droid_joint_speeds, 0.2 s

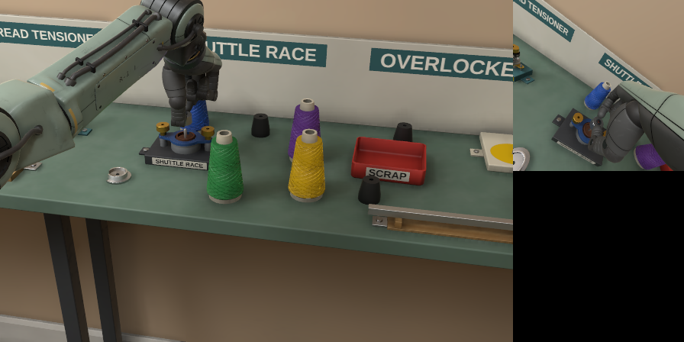R joints 2 7 97 18 -68 -23, 628 66 75, 5 7 -100, 93 36 7, 9, tips 22 36 130, 24 74 131, 8 54 76, -14 52 67. Torso joints 687. Camera -157 -558 546, 74 45 -50, 53 -85 1

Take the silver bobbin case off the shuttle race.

[-0.14, 0.02, 0.08, -0.10, -0.06, 0.17, 1.00, -0.004, -0.038, 0.023, -0.009, 0.033, 0.029, 0.000, 0.000, -0.005, 0.000, 0.000, 0.000, 0.000]
